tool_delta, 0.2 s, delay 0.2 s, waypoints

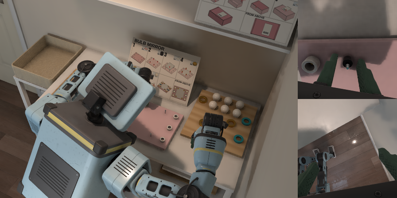R 265 1203 796, 0 100 0, 77 0 -64, 110. L 4 1428 1287, 1 100 1, 76 0 -65, 35. Base. Camera 1470, 2 74 68, 100 -2 0

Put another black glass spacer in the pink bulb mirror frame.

R501500500 L494445458500501500500 B500500500
